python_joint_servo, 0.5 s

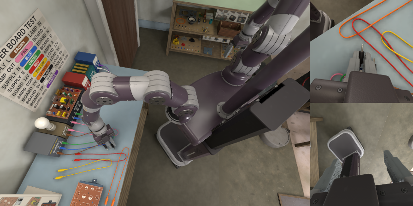R joints 52 -12 27 135 0 31 -31, 189 -353 226, 0 0 -100, -35 -94 0, 94. L joints 60 48 28 82 -37 45 153, 155 546 44, -50 -1 -87, -2 100 0, 13. Torso joints 761. Base. Camera -81 448 872, 35 -27 -90, -56 -83 4
right.servo_j([0.905, -0.211, 0.468, 2.350, -0.006, 0.533, -0.544])
right.gripper.move(0.094)
left.servo_j([1.048, 0.836, 0.486, 1.437, -0.654, 0.786, 2.672])
left.gripper.move(0.013)
torso.move(0.761)
base.move(0.000, 0.000, 0.000)

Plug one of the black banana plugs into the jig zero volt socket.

right.servo_j([0.906, -0.209, 0.468, 2.349, -0.005, 0.533, -0.547])
left.servo_j([1.020, 0.615, 0.707, 1.642, -1.092, 0.588, 2.822])
left.gripper.move(0.000)
